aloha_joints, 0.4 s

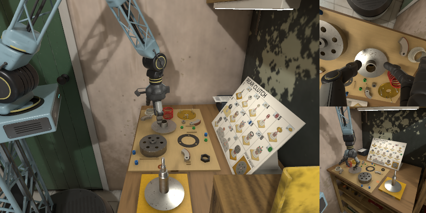R joints 24 34 23 120 -27 30 -60, 614 -40 85, 1 0 -100, 18 98 0, 61, tips 0 -43 176, 30 125 157, 0 41 178, -30 125 157. Torso joints 531. Camera 329 -831 570, 31 83 -46, 93 -37 -4
[0.411, 0.599, 0.410, 2.101, -0.469, 0.521, -1.047, 0.40, 0.000, -0.043, 0.176, 0.030, 0.125, 0.157, 0.000, 0.041, 0.178, -0.030, 0.125, 0.157, 0.531]

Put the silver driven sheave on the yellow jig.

[0.467, 0.603, 0.476, 2.066, -0.497, 0.575, -1.214, 0.41, 0.000, -0.043, 0.176, 0.030, 0.125, 0.157, 0.000, 0.042, 0.178, -0.030, 0.125, 0.157, 0.531]
